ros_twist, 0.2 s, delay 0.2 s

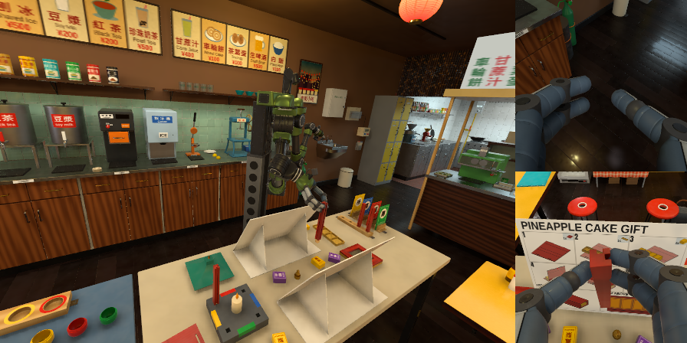R 374 -722 359, 70 -48 -52, -54 -84 5, 12, tips 0 -15 145, 12 15 146, -12 14 147. L 264 683 411, 9 82 -56, 99 -10 0, 20, tips 0 19 145, 12 -18 147, -12 -18 146. Base. Camera 354 -1512 722, -29 91 -31, 94 32 7

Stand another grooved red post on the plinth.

right_twist: {linear: {x: -0.003, y: -0.006, z: -0.003}, angular: {x: 0.00, y: 0.00, z: 0.00}}
right_gripper: {position: 0.000}
right_thumb: {thumb_x: 0.000, thumb_y: 0.000, thumb_z: 0.000}
right_index: {index_x: 0.000, index_y: 0.000, index_z: 0.000}
right_middle: {middle_x: 0.000, middle_y: 0.000, middle_z: 0.000}
left_twist: {linear: {x: -0.003, y: -0.006, z: 0.004}, angular: {x: 0.01, y: 0.00, z: 0.00}}
left_gripper: {position: 0.020}
left_thumb: {thumb_x: 0.000, thumb_y: 0.000, thumb_z: 0.000}
left_index: {index_x: 0.000, index_y: 0.000, index_z: 0.000}
left_middle: {middle_x: 0.000, middle_y: 0.000, middle_z: 0.000}
cmd_vel: {linear: {x: -0.145, y: -0.199}, angular: {z: -0.30}}
